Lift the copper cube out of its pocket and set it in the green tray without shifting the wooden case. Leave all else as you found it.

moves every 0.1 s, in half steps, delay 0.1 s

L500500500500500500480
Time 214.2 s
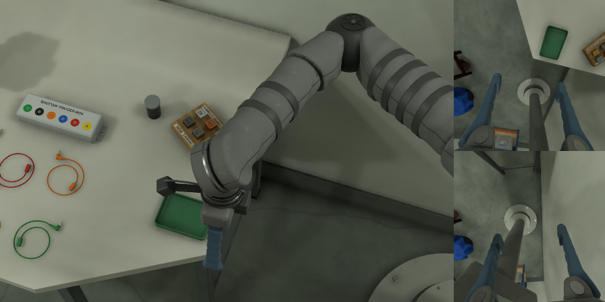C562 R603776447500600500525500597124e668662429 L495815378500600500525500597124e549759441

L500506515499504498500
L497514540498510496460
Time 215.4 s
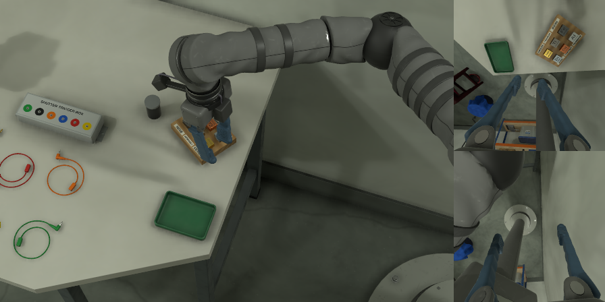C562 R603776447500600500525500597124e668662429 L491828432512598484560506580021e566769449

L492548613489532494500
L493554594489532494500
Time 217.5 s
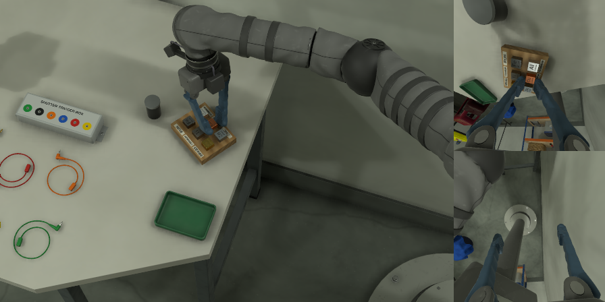C562 R603776447500600500525500597124e669662429 L489850452511595471579509560021e559778442

hold
L500504500500500500495
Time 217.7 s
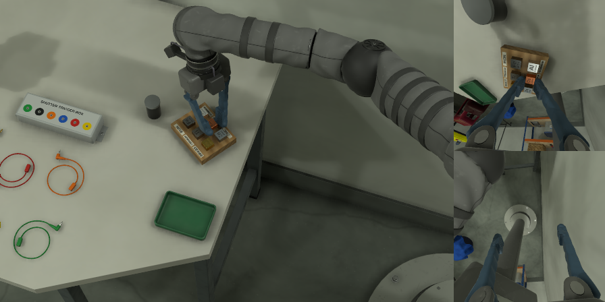C562 R603776447500600500525500597124e669662429 L489850452511595471579509561021e560778442

hold
hold
hold
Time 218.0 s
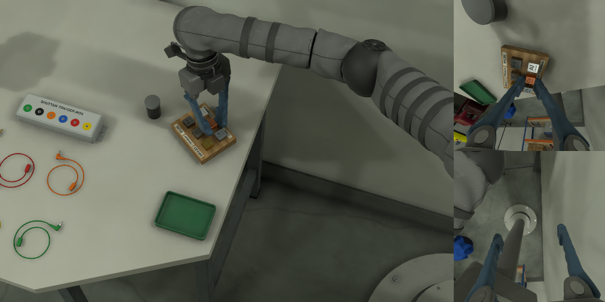C562 R603776447500600500525500597124e668662429 L489850452511595471579509561019e560778442

hold
L500500500
L500494500501500497496
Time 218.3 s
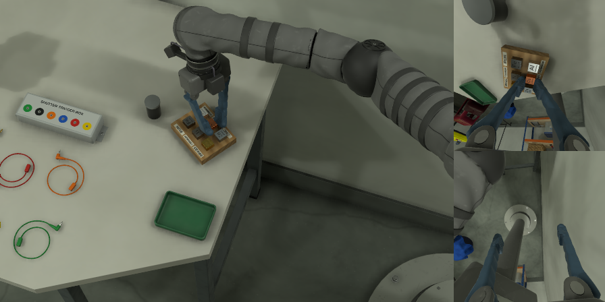C562 R603776447500600500525500597124e668662429 L489850452511595471579510561019e560779442

L500486500
L500476500
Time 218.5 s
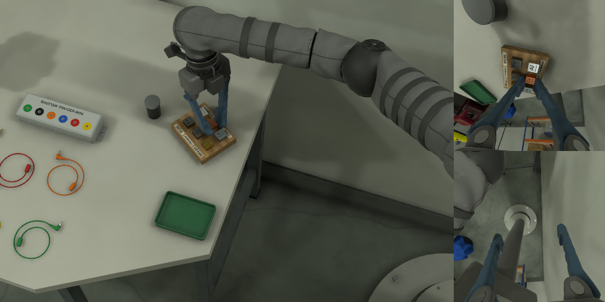C562 R603776447500600500525500597124e668662429 L489850452512595471579509561019e559778442

L501468502
L501464502
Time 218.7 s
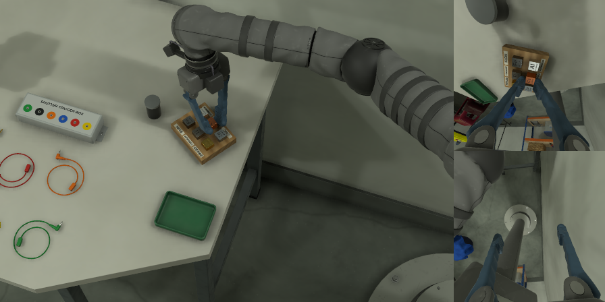C562 R603776447500600500525500597124e668662429 L489847452512595472579508561019e560777443

L500470500
L500482500
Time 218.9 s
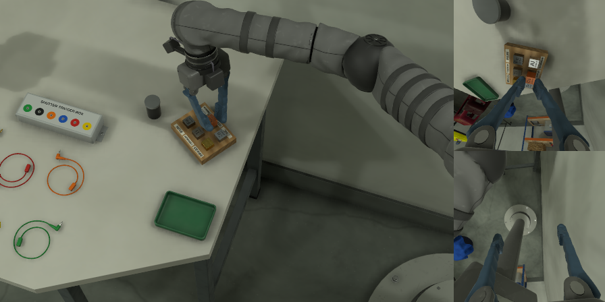C562 R603776447500600500525500597124e668662429 L489844452512595472579508561019e560775443

hold
hold
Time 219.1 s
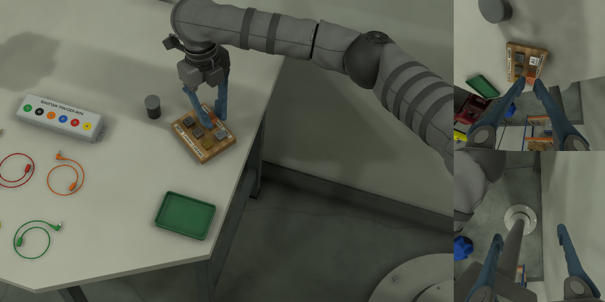C562 R603776447500600500525500597124e668662429 L489843452512595472579508561019e560775444

L498498496
L495494476
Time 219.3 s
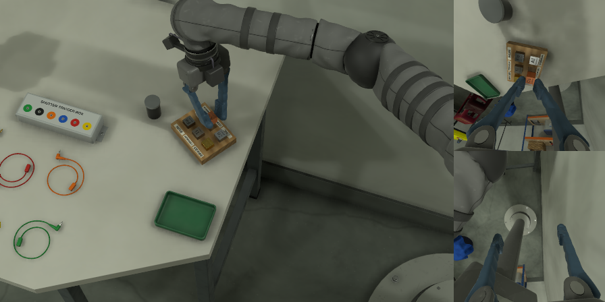C562 R603776447500600500525500597124e668662429 L489843452512595472579508561019e560775444

L488488449
L479486416e503498503
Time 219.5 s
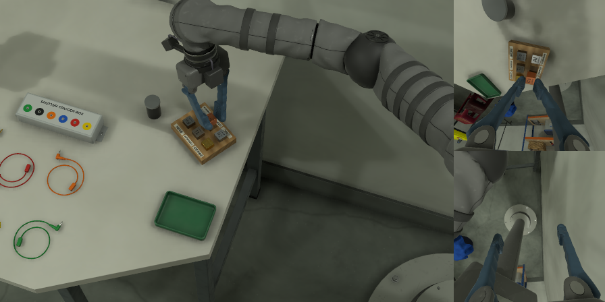C562 R603776447500600500525500597124e668662429 L488842448512595472579508561019e561775444

L474486392
L468490379498500501500
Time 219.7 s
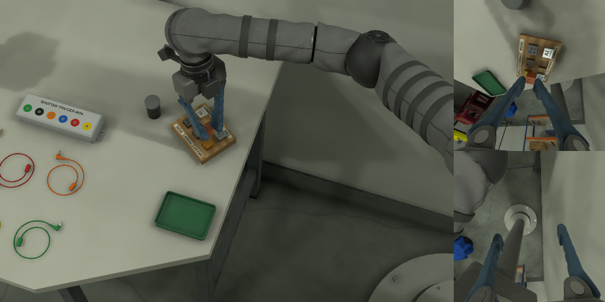C562 R603776447500600500525500597124e669662429 L486840439512595472579508561019e561775444

L468494373
L468502373
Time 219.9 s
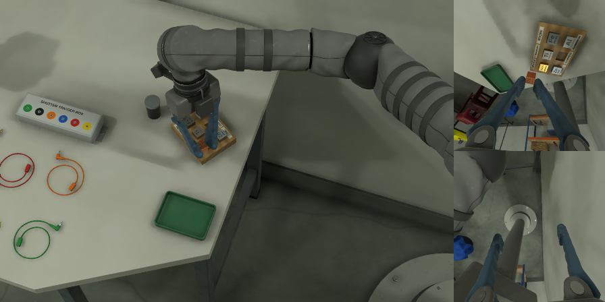C562 R603776447500600500525500597124e669662429 L483840427511595472579508561019e559776442

L469508376
L472516388
